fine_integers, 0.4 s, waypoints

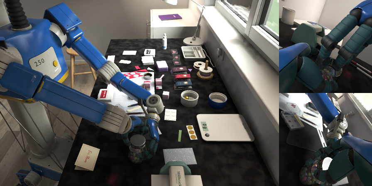R 609 -156 98, 6 0 -100, 20 98 1, 38, tips 18 23 124, 23 68 124, 5 83 126. L 623 -160 46, -48 -77 -42, -85 53 1, 58, tips 14 -12 124, 21 -84 125, 5 -86 126. Camera 851 -677 724, -30 75 -58, 94 35 -3
60912,-15614,9794,3150,30679,140,3766,1841,2262,12351,2306,6799,12428,461,8256,12624,62264,-15975,4642,10055,-17976,6303,5761,1412,-1242,12421,2081,-8406,12526,457,-8601,12567

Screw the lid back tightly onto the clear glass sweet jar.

61465,-15925,9627,3175,30599,102,8512,1498,49,12398,2087,9953,12379,405,9780,12490,62185,-15947,4347,9986,-18064,6381,4269,1001,-4190,11822,2040,-5895,12124,464,-7032,12264
